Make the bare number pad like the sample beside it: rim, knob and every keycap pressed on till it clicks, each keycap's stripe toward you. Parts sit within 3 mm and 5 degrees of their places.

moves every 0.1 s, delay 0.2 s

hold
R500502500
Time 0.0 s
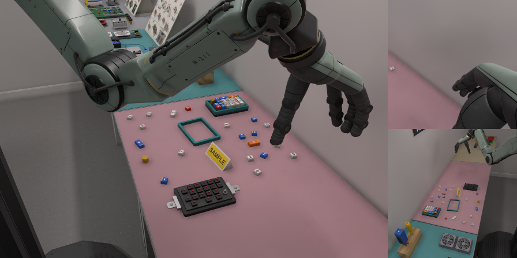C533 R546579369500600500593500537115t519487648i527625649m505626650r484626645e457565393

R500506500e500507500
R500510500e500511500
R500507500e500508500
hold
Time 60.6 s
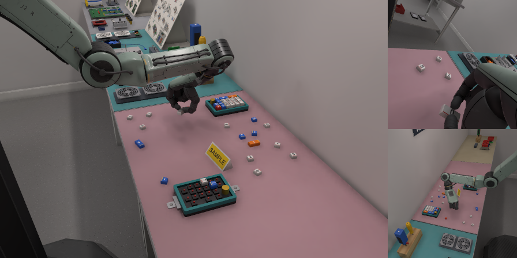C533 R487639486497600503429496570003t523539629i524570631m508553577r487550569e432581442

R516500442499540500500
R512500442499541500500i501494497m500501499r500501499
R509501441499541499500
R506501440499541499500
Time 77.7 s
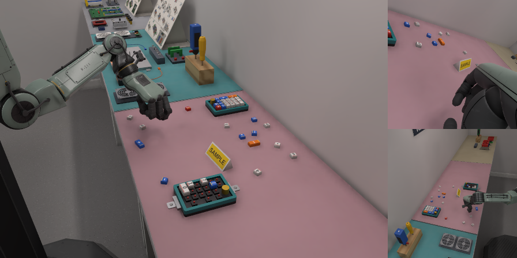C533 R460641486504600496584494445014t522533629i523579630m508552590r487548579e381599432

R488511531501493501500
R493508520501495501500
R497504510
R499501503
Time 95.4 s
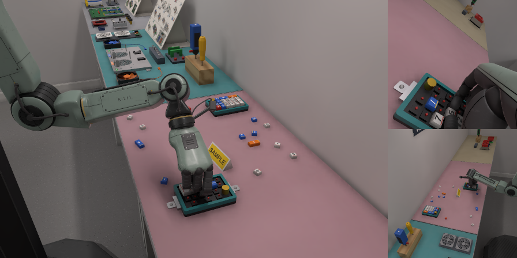C533 R497646403501600497530497405004t522539629i524570631m508554576r487552567e398597426

R500501500t501505498i501495498
Rt500502499i500498499
Rt500499500i500501500
R500500500
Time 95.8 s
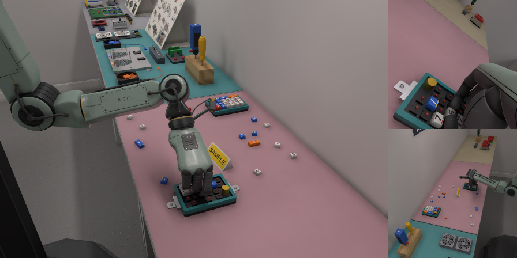C533 R497646403501600497530497405004t522539629i524570631m508554576r487552567e398597426

Rt500498500i500501500
R500498500i500502500m500500501r500500501
R500495500499500500500t500495500i499506500m500499506r500498505
R500492500498500499500t500493500i499510500m500498509r500496508
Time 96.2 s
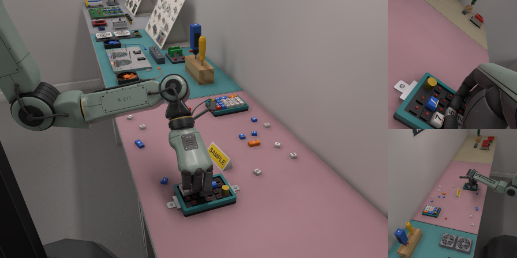C533 R497646403501600497530497405006t522538629i524571631m508554576r487552567e398597426

R500491500496500499500t500490500i498511500m500498509r500497508
R500492499496500499500t500489500i499511499m500500507r500499507
R501494499497500499500t498489505i498511502m500500505r500500505
R501497498t497492507i498509505
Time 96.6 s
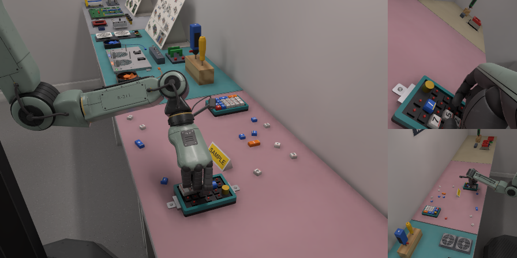C533 R497643402502600493530492405019t522529628i523582631m508552585r487549575e398597426

R501499499499500500500t498496504
Rr500500501
hold
hold
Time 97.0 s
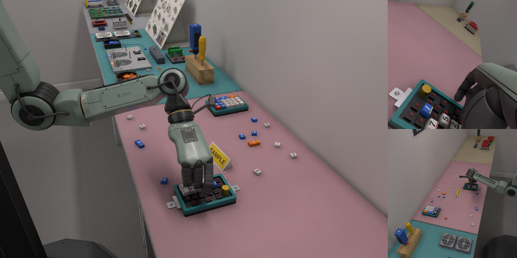C533 R498642402503599490530490405033t520520634i521592635m508552589r487549579e398597426

R503499493t501500500
R507500486
R507501487
R504503491
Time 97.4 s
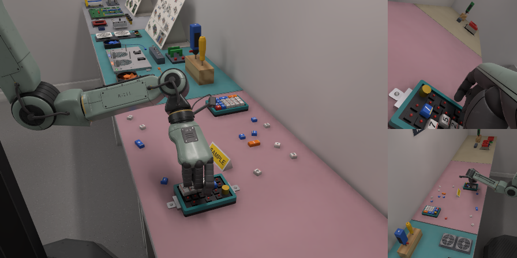C533 R499641400503599490530490405033t520520633i521593636m508552589r487549580e399597426

R502504496
R500505499
R500510500
R500516500
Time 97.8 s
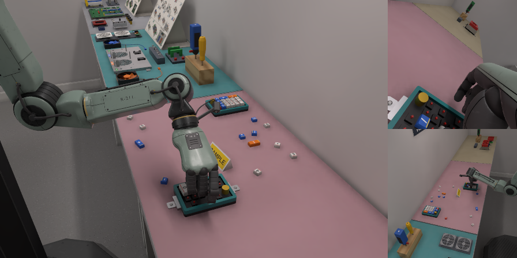C533 R500643396503599490530490405033t520520633i521593636m508552589r487549580e400597425

R500515499t501499502
Rt502497504
Rt503496505
hold
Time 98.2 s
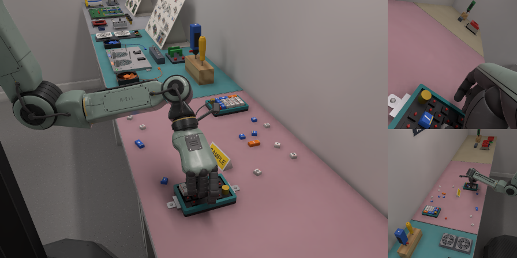C533 R501644397503600491530491405031t519522631i521593636m508552589r487549580e400597425

R499511498t504500499i500499497
R499502498t504505498i501495495
R500491500t503508498i501492496
R506485509498496499500t501511499i501490498
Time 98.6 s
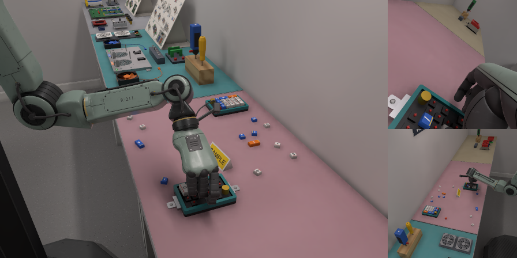C533 R500644397503600492530492405031t520521630i521592634m508552589r487549580e400597425

R512487521499491499500t500501500i500500499
R518493534500486500500t500500499i500499499m500500498r500500498
R525498544501483501500t500494499i500497499m500500501r500499500
R530500549501480501500t500500499m500500501r500500501
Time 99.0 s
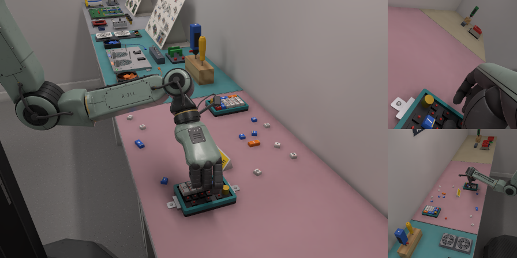C533 R504639403504599491538490408020t522529629i522585631m508552589r487549580e402596427

R531500552502479500500t500504500r500500501
R531500553502479500500t500504500i500498500
R530500553502478501500t500504500
R531499553502478501500t500499500i500500501
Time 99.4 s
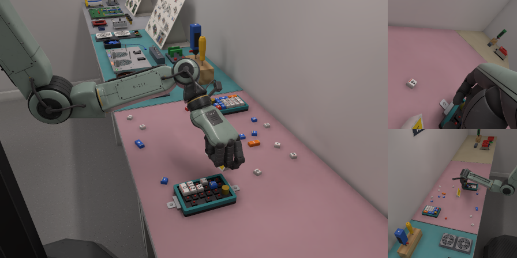C533 R518639425505600493564492424018t522529629i523581630m508552590r487548580e409594432

R532500553502479500500t500501499i500498499m500500499r500500499
R532504553502479500500t501500500i500499500m500501500r500499500
R531508552502479501500t501500500r500500501
R528511547502481501500t500502500i500498500m500500499r500500499
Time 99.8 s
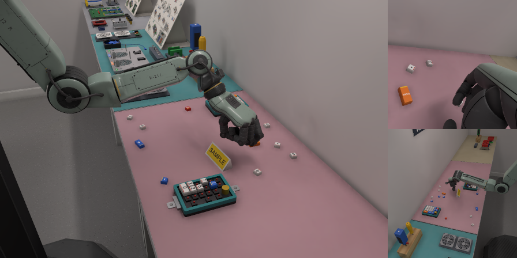C533 R532640449505600496586494449016t522531628i523579630m508552589r487548579e420589438

R523512539501483500500t500501500i500501500m500499500r500501500
R517511528501488500500i500499500m500499500
R511508518502492500500t500501500i500501500m500500501
R505504509
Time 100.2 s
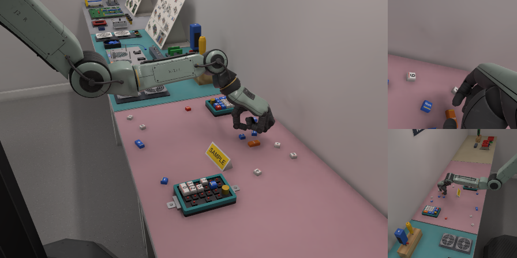C533 R543645468503600498597496474014t523532628i523579630m508552589r487549579e431581444

hold
hold
hold
R501504502500499500500t500501500i500499500
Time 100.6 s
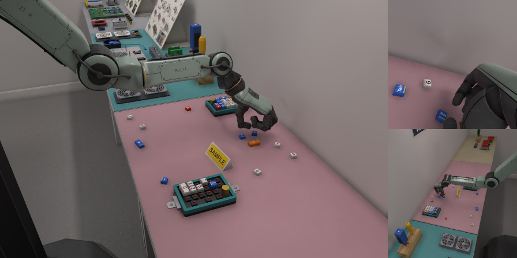C533 R545646472503600499598497479013t523533628i523579630m508552590r487549580e433580445

R501507504500498500500t499504500i500496500
R501509504t500501500i500500501
R500510503500499499500t500502500i500498500m500500499r500500499
R500508501t500499500i500499500m500501500r500499500
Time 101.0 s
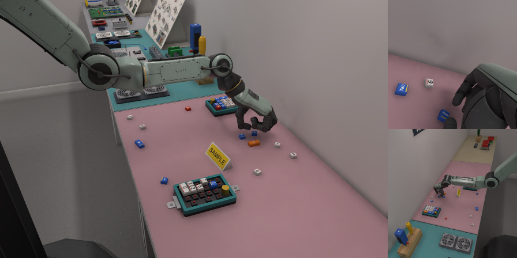C533 R546648473503600499598497480010t522535628i523577630m508552590r487549580e434579445

R500505500t500503500i500497500
Rt500501499i500498499m500500499
Rt500500501i500499500m500499500
Rt500498500
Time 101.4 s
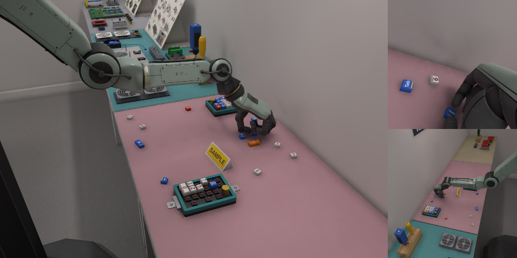C533 R546651473504600499598496481009t522536628i523576631m508553589r487548580e434579446

Rt500501500i500498500m500500499r500501499
Rt500501500i500499500m500501500r500501500
Rt500504500i501496500
Rt500504500i501496500m500500501r500500501
Ri501495500
Rt500502500i500495500
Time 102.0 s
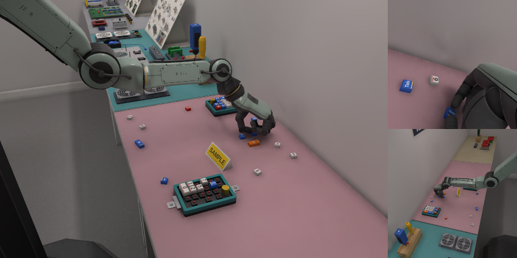C533 R546651473504600499598496481004t522539628i524572630m508553589r487549580e434579446

Rt500499500i500499500
Rt500502498i500497498m500500498r500500498
Rt501504497i501496497m500500496r500500496
Rt501505497
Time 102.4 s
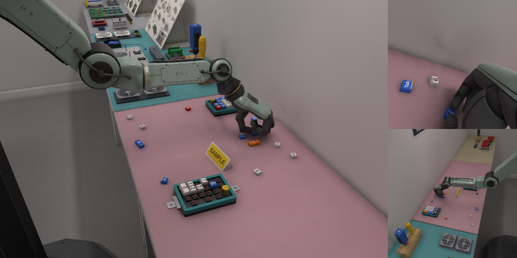C533 R546651473504600499598496481003t522539629i524570631m508552589r487549580e434579446

R500496500t501507498i501494498m500500496r500500496
R499489498m500500496r500500497
R494480490500498501500m500500496r500500497
R489475482500496502500i501494497m500500496r500500497
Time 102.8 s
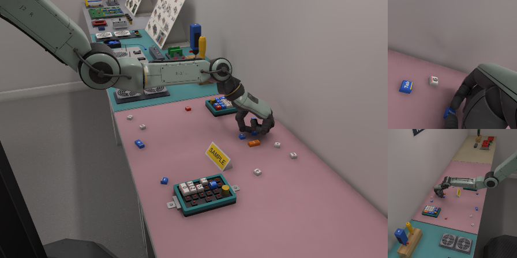C533 R546649473504600499598496481003t523539629i524570631m508553584r487549575e433580445

R482478470500494502500
R477484459501492503500m500500496r500501497
R472492452501490504500
R470497448500488504500m500501497r500501497
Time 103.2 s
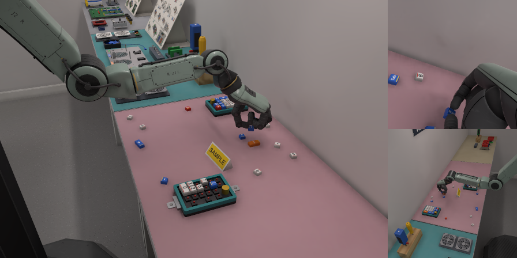C533 R538640461501600500599499490003t523539629i524570631m508553579r487549571e424587437

R468501447500488504500
R468501447500489504500t500506497m500501498r500501498
R468501446499489505500
R468501446499488505500
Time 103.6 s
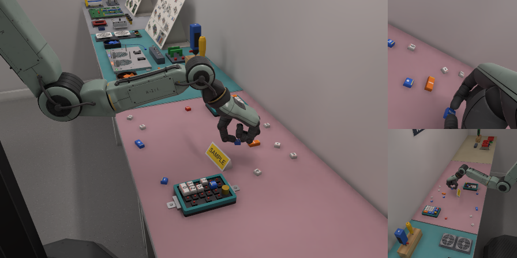C533 R524639438496600500600504507004t522539629i524570631m508554576r487550568e411593426

R471504451499489504500
R475508457499491504500
R480509467499493503500
R486508478499495502500
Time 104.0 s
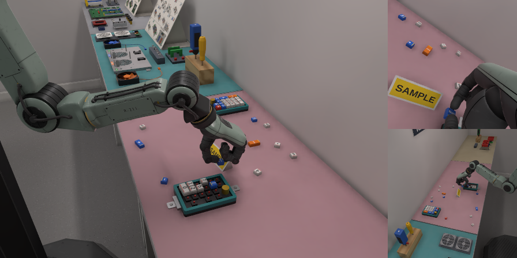C533 R511641417491600498597509524004t522539629i524570631m508554575r487551568e404596420

R493506488
hold
R500500500500500501500
hold
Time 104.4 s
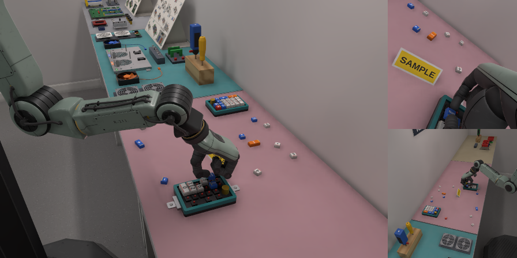C533 R506643410490599497595511528004t522539629i524570631m508554575r487551568e402596418

R500500500
R500502499500502500500
R500505499500504500500
R500506500500504500500
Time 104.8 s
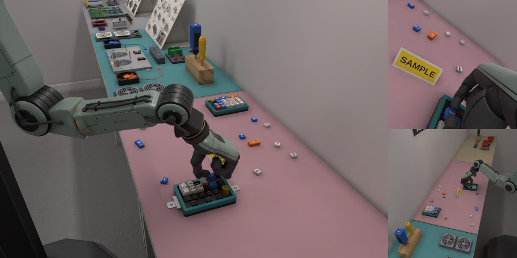C533 R507643410489599497596511527004t522539629i524570631m508554575r487551568e402596418

R500506500
R500505500
hold
R500501500
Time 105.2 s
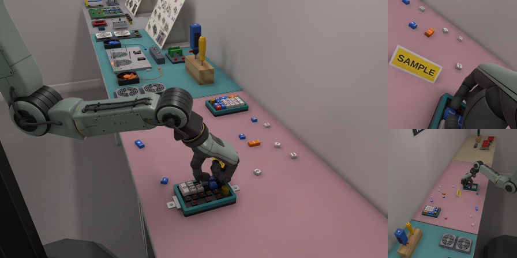C533 R506646410489599498597511523004t522539629i524570631m508554575r487551568e402596418

hold
Rt501506498r500501499
Rt500503499i500498499
R500502500t500499500i500501500r500499500
Rr500499501
R500501500
R500500500t500498500i500502500
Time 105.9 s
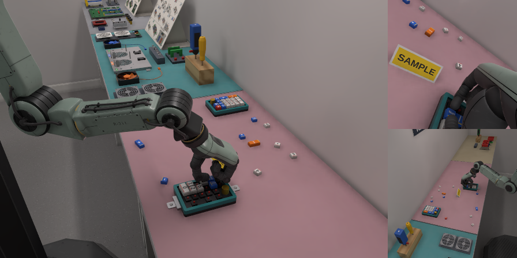C533 R506646410489599497597511523004t522538628i524570631m508554575r487550568e402596418

R500499500t500497501i500503500
R500497500501500497500t500493501i499507500m500499502r500500502
R499493499501500494500t500491501i498510500m500499507r500498506
R498492499502500490500t500490500i498511499m500499510r500499506
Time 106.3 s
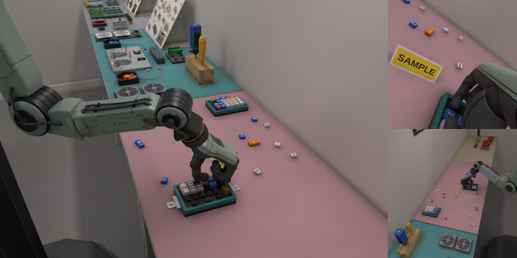C533 R507645410491600498597510523009t522535629i524574631m508554576r487551568e401597419

R498492500503500488500t500490500i499511499m500499509r500499507
R499494501503500489500t497490506i498511503m500500507r500499506
R501496501502500492500t497493507i498508505
R501498500501500496500t499497503m500500503r500500503
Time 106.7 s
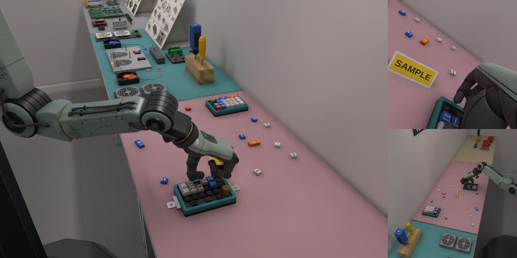C533 R507642410506600501597493524028t521523630i522588631m508552587r487549577e393598420

hold
hold
R507501504
R514501507
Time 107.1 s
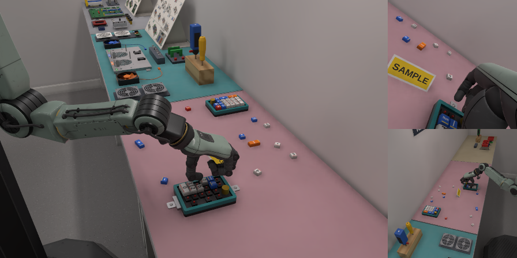C533 R507641410510599502597490524033t520520634i521593635m508552590r487549580e391599420

R513502506
R509503504
R504504502
R501505500
